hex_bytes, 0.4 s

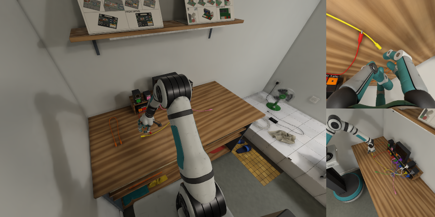R -146 768 598, -33 94 -7, -92 -34 -19, 36, tips 0 28 100, 22 -6 147, 15 20 147, -14 20 146, -21 -7 147. Base. Camera 866, 0 68 73, 100 0 0

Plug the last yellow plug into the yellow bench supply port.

8077F1830800800800C67800800800800800800800800800800800800800800800800804801
